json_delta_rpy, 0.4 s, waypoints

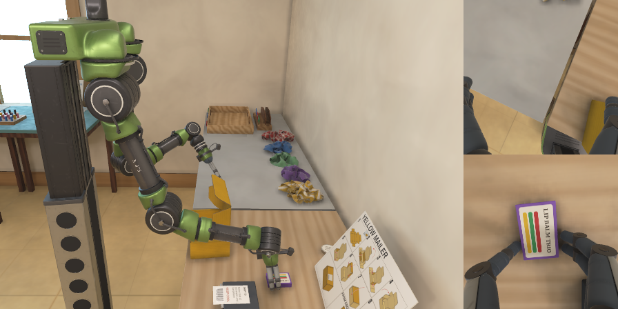R 570 -237 839, 18 -3 -98, -15 -99 0, 62, tips 0 -40 146, 12 39 147, -12 41 146. L 452 347 997, 46 15 -88, 15 -98 -9, 126, tips 0 103 127, 12 -100 130, -12 -103 128. Base. Camera 199 -1169 1739, 20 90 -39, 98 -20 3

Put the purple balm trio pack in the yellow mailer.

{"right": {"position": {"x": 0.1, "y": 0.3, "z": -0.5}, "rotation": {"roll": 0.1, "pitch": 0.0, "yaw": 0.0}, "grip": 0.38, "thumb": {"thumb_x": 0.0, "thumb_y": 6.5, "thumb_z": 0.0}, "index": {"index_x": 0.0, "index_y": -6.5, "index_z": 0.0}, "middle": {"middle_x": 0.0, "middle_y": -7.4, "middle_z": 0.0}}, "left": {"position": {"x": 0.0, "y": -0.1, "z": 0.0}, "thumb": {"thumb_x": 0.0, "thumb_y": -0.2, "thumb_z": -0.6}, "index": {"index_x": 0.0, "index_y": -2.5, "index_z": -1.4}, "middle": {"middle_x": 0.0, "middle_y": 0.3, "middle_z": -0.5}}, "base": {"forward": 0.1, "left": -0.1, "turn_left": 0.0}}
